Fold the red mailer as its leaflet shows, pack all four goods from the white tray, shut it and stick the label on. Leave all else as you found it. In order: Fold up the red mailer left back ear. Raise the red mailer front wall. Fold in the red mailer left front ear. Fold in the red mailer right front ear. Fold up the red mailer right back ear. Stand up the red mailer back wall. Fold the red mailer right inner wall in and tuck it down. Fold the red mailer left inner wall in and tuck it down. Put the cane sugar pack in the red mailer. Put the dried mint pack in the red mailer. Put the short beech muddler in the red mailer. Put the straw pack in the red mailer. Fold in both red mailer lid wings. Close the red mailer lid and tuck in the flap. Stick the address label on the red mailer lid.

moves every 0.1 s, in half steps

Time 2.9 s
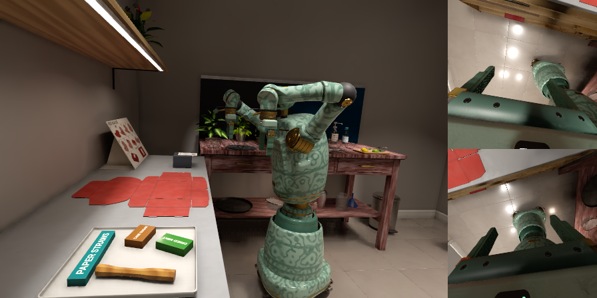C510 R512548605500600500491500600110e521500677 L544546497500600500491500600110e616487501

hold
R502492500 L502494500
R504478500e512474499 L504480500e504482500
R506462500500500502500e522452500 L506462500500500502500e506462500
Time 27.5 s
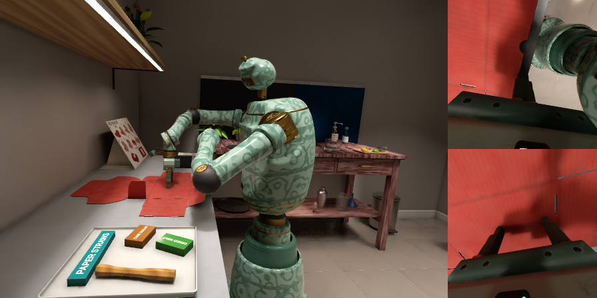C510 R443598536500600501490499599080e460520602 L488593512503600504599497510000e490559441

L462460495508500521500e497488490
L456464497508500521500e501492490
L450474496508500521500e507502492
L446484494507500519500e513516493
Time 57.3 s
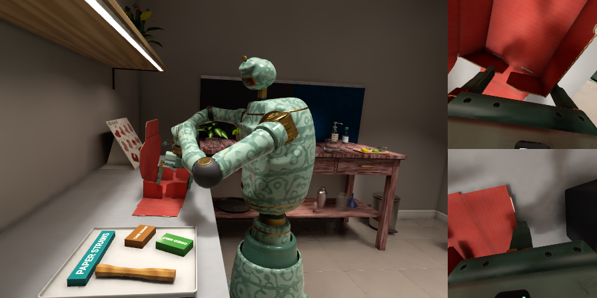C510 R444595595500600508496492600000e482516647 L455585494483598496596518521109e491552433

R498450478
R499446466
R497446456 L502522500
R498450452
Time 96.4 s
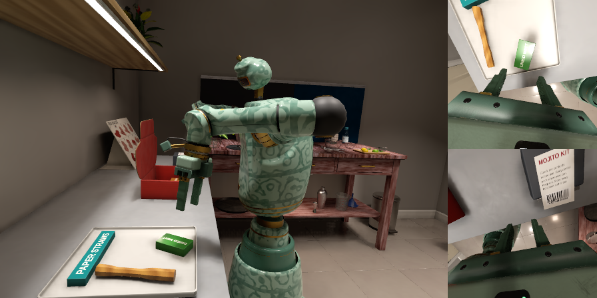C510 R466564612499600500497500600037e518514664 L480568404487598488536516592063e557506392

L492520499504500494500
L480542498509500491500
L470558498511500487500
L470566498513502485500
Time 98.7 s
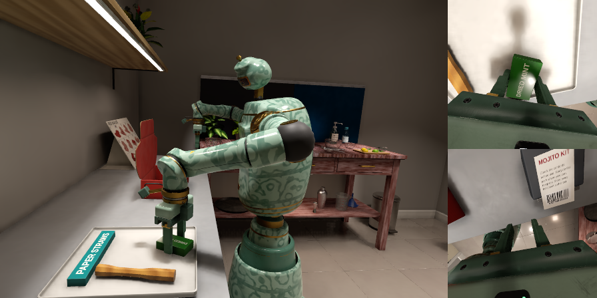C510 R466564612499600500497500600037e518514664 L472596404500600500538500593049e540520390

L500500500500500500497
L500500500500500500497
L500500500500500500497
L500496500500500500497
L500474500500500500497
L500446500500500500497
L502418500500500500497
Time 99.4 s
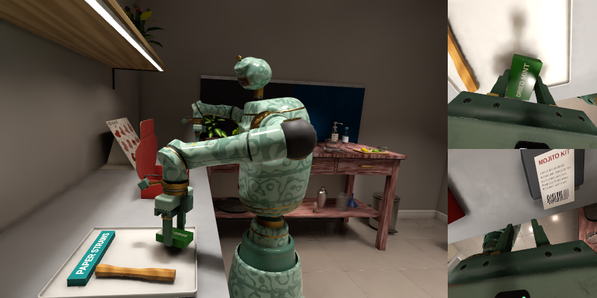C510 R466564612499600500497500600037e518514664 L472589404500600500538500593049e541518390

L500404504500502500497
L492404527500516500497
L483416559500532500497
L473450590500548500497
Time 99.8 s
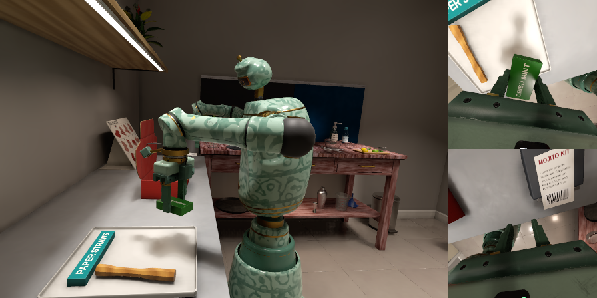C510 R466564612499600500497500600037e518514664 L470570412500600500552500586049e540518390

L467484612500560500497e415554509
L464500624500566500497e398556520
L464502626500566500500
L464504624500566500500
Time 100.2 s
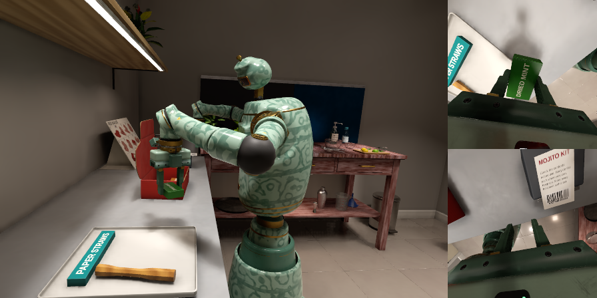C510 R466564612499600500497500600037e518514664 L463570435500600500582500557049e520529393

L464502624502564500497
L468502624502556500497
L472502626500548500497
L478502627500538500497
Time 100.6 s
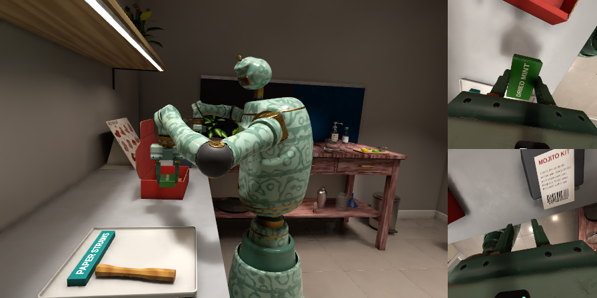C510 R466564612499600500497500600037e518514664 L455571464501600499599500515049e497536406

L482502627502528500497e413518585
L487504621502516502497e425516586
L491504614502506502497e435508585
L495502592502502500497e452502572
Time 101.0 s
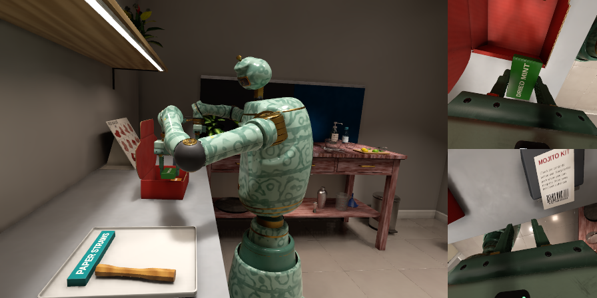C510 R466564612499600500497500600037e518514664 L451571490500600499600500503049e479538424

L497500570502500500497
L499500538502498500497
L501500512502498500497
L500500500
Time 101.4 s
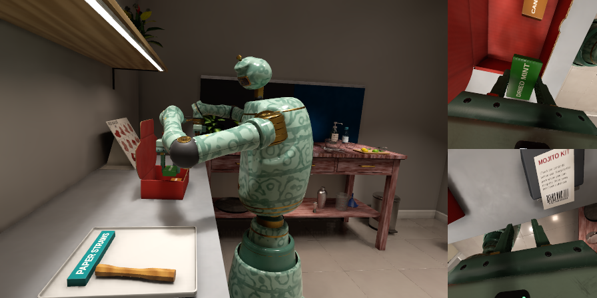C510 R466564612499600500497500600037e518513664 L451572497500600500600500504049e475537432

L500500498
hold
hold
L498500524
L496504550
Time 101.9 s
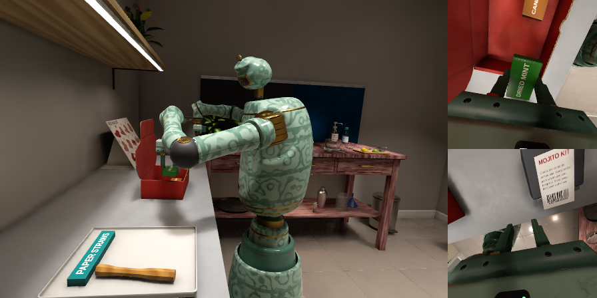C510 R466564612499600500497500600037e518513664 L451572498500600500600500504049e474538433

L497526566500500500497
L497552564500500500497e491550560
L499572540e507570541
L499580514e523576518
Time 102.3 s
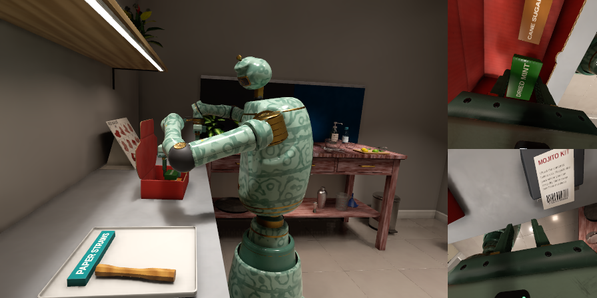C510 R466564612499600500497500600037e518513664 L450582510501600500600499504049e472546445

L500576502502500502500
L502562500
L502544500
L502530500
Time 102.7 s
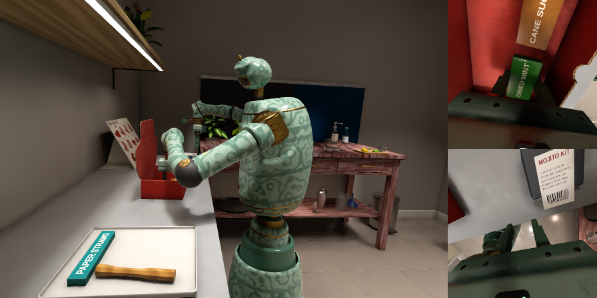C510 R466564612499600499497500600037e518513664 L450595510500600500600500504049e477557446

L502516500
hold
hold
hold
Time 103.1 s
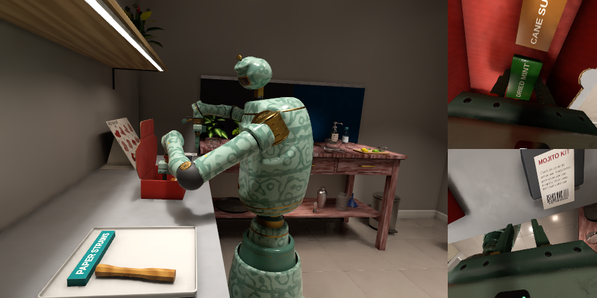C510 R466564612499600499497500600037e518513664 L450597510500600500600500504049e478559446

L500502498500500500511
hold
hold
L502498500
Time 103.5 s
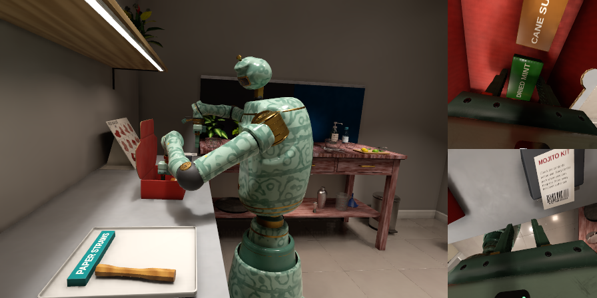C510 R466564612499600500497500600037e518513664 L450597510500600500600500504060e478559446

L502482500
L502454500
L500424500e470442494
L500400498e466420493
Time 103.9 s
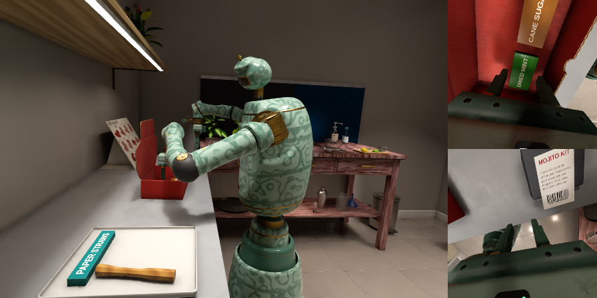C510 R466564612499600500497500600037e518513664 L450589510500600500600500504060e474552445

L502400474e478416472
L505420430e503432436
L508452392e529460406
L508478368e552484394
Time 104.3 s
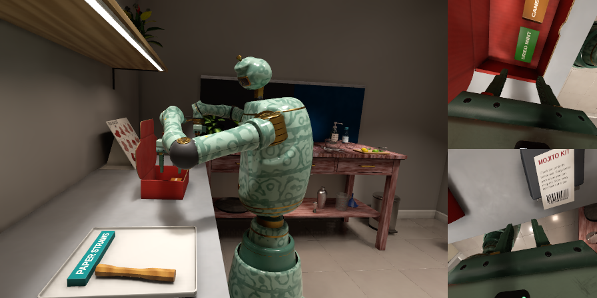C510 R466564612499600499497501600037e518514664 L451571494499600501600501504060e474538433

L511492360498496498500e569498391
L513498359498490500500e580500398
L513498359498482502497e592496401
L515498357498470504500e599490409
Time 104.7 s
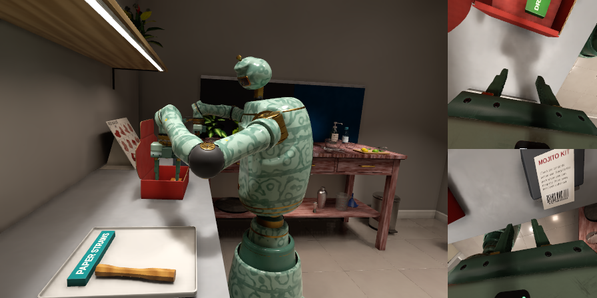C510 R466564612499600499497501600037e519514664 L454570465498600501599501514057e491538411

L519498359498458504494
L523500359500446506500
L523498359500438506497
L525498360497436508500
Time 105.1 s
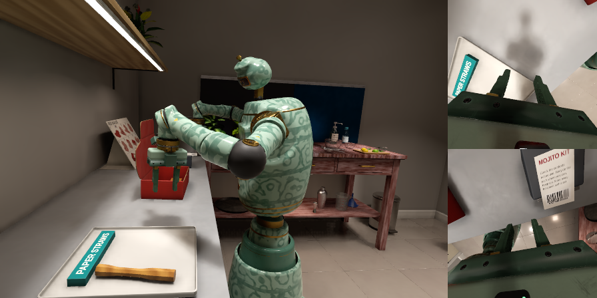C510 R466564612499600499497501600037e518514664 L459570435494600499585506552050e515533395

L525498362497434508496
L525496364497434508500
L523496363497434508496
L523496361499434508500
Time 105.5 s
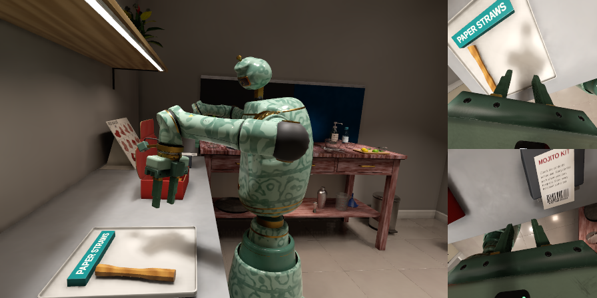C510 R466564612499600499497501600037e518514664 L463569410490599494556510582042e537520390

L525498366499436508497
L522496373497440508500
L519498391498448506500
L515498417500460506500
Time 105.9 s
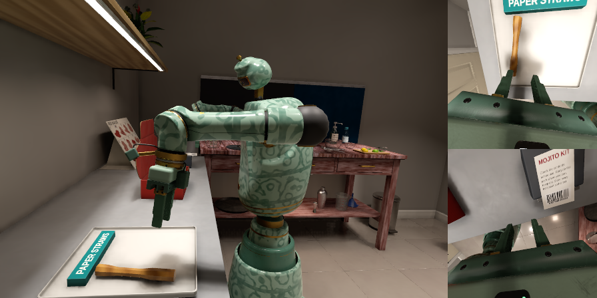C510 R466564612499600499497501600037e518514664 L469569381488599488511513599039e547511390

L510498449500474504500
hold
L500500496
hold
hold
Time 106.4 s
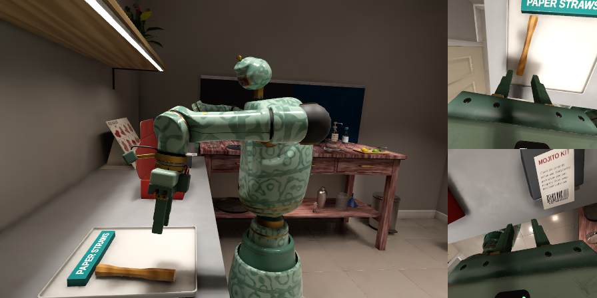C510 R466564612499600499497500600037e518514664 L470569376488598487503513599039e548510390

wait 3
L502498502
hold
L500498502
hold
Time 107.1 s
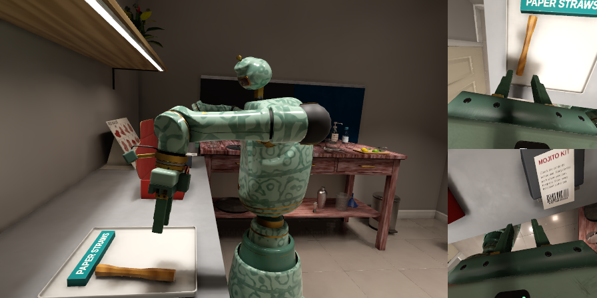C510 R466564612499600500497500600037e518514664 L470569376488598487503513599039e548510390

hold
hold
L486518497504500496500
L468536494509502491500
L455552490511502487500
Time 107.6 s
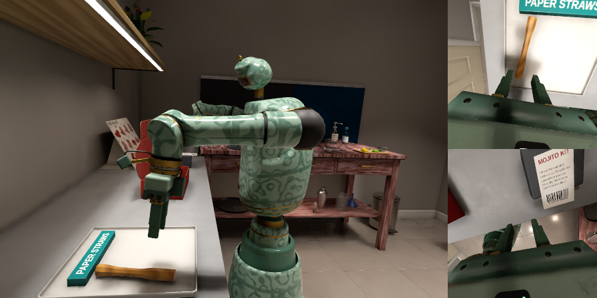C510 R467564612499600499497501600037e518514664 L468571376490599489504511599039e543515390

L449560490513502487500
L456566493511502489500
L468568496509502493500
L482560497
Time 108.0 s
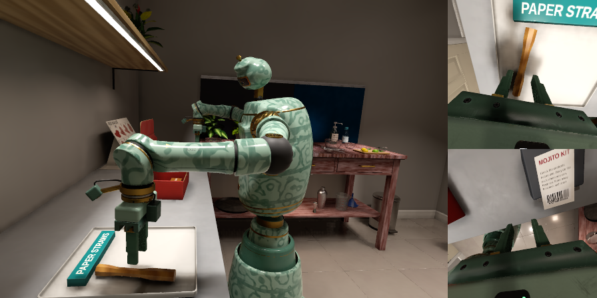C510 R466564612499600500497500600037e518514664 L458584374499600499506501600039e528529391

L494550498
L500540500
L500532500500500500497
L500516500500500500497
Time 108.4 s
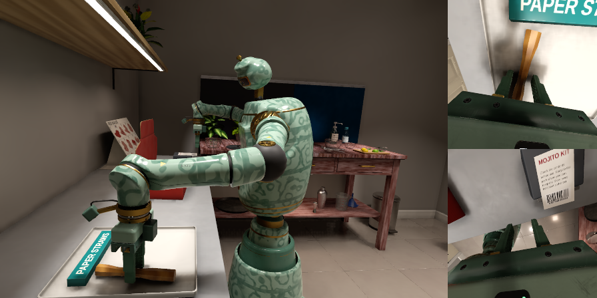C510 R466564612499600499497500600037e518514664 L457596374500600500506500600036e526533392

L502504500500500500497
hold
L500498500500500500497
hold
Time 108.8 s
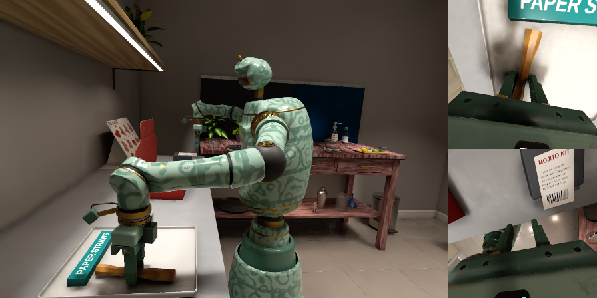C510 R466564612499600500497500600037e518514664 L457596374500600500506500600030e526533392

L500498500500500500497
hold
L502498500500500500497
hold
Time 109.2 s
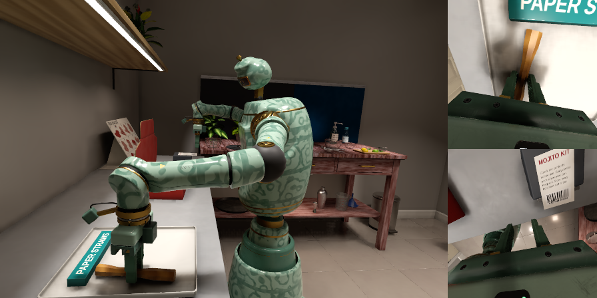C510 R466564612499600500497500600037e518514664 L457596374500600500506500600024e526533392

L500500500500500500497
hold
L500500500500500502497
hold
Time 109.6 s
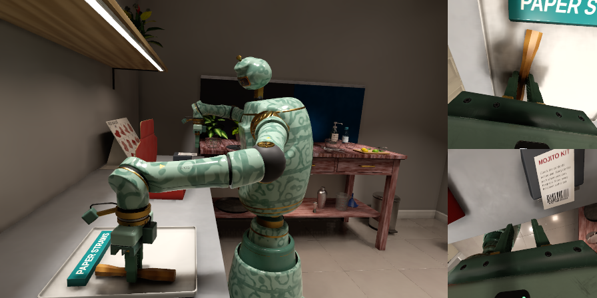C510 R466564612499600500497500600037e518514664 L457596374500600500506500600018e526533392

L502498500500500500497
hold
L500498500500500500497
hold
L500500500500500500497
L500500500500500500497
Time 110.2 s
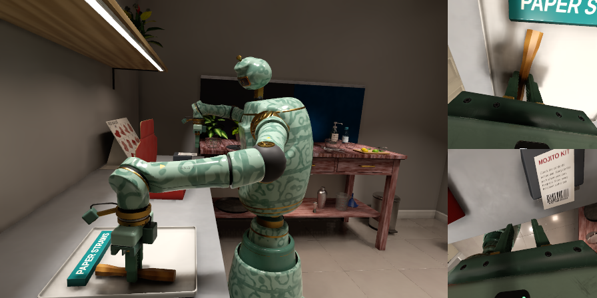C510 R466564612499600500497500600037e518514664 L457596374500600500506500600016e526533392

L502498500500500500497
L502498500500500500497
L500498500500500500497
L500494500500500500497
L500470500500500500497
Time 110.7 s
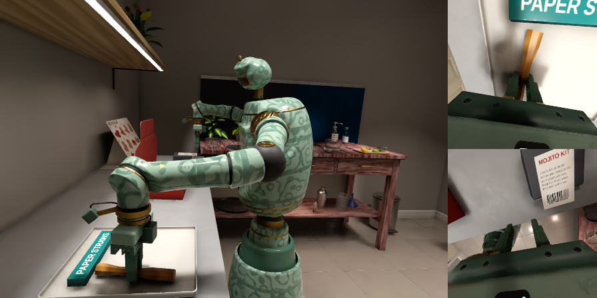C510 R466564612499600500497500600037e518514664 L457596374500600500506500600016e526533392

L502438500498500500497
L502408502498500500497
L501394510500504500497
L501404544500522500497
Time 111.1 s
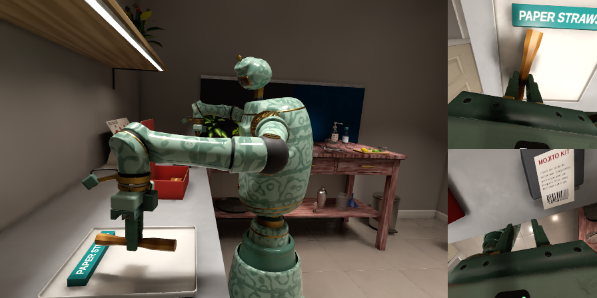C510 R466564612499600500497500600037e518514664 L457576376499600500509500600016e527528391

L499426584500540500497
L499460618500554498497
L498488634500562498497
L497502642502566498497
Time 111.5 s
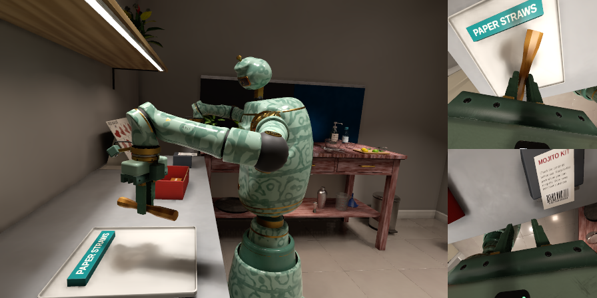C510 R466564612499600500497500600037e518514664 L456569400500600499547501588016e527527391

L499504644502566498497
L499504644502566498497e451520516
L499504644502566500497
L499504646502566500497
